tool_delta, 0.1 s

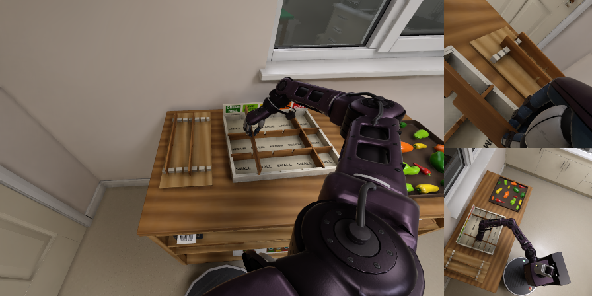R 123 473 489, 0 100 0, -99 0 -13, 1, tips 14 34 104, 17 48 105, 3 48 105, -10 49 102, -24 53 92. Base. Head -34 49. Camera 583, 0 75 66, 100 0 0

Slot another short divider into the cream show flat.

R495500502500500499499t501515494i500491497m500495498r500500500l500500500 B500500500
